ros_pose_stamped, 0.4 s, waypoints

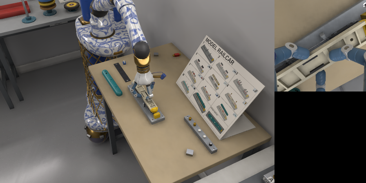R 693 10 56, 16 0 -99, 50 -86 8, 37, tips 0 -28 133, 21 12 131, -24 15 133. Base. Camera 1553 -383 950, -69 28 -67, 40 91 -3
pose: {position: {x: 0.6928, y: 0.0101, z: 0.0559}, orientation: {x: 0.962, y: 0.261, z: 0.078, w: 0.023}}
gripper: {position: 0.0374}
thumb: {thumb_x: 0.0000, thumb_y: -0.0278, thumb_z: 0.1326}
index: {index_x: 0.0208, index_y: 0.0123, index_z: 0.1312}
middle: {middle_x: -0.0239, middle_y: 0.0148, middle_z: 0.1326}
base: {forward: 0.0000, left: 0.0000, turn_left: 0.000}

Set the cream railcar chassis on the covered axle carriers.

pose: {position: {x: 0.6926, y: 0.0101, z: 0.0541}, orientation: {x: 0.958, y: 0.264, z: 0.104, w: 0.027}}
gripper: {position: 0.0224}
thumb: {thumb_x: 0.0000, thumb_y: -0.0230, thumb_z: 0.1299}
index: {index_x: 0.0190, index_y: 0.0111, index_z: 0.1302}
middle: {middle_x: -0.0189, middle_y: 0.0088, middle_z: 0.1296}
base: {forward: 0.0000, left: 0.0001, turn_left: 0.000}
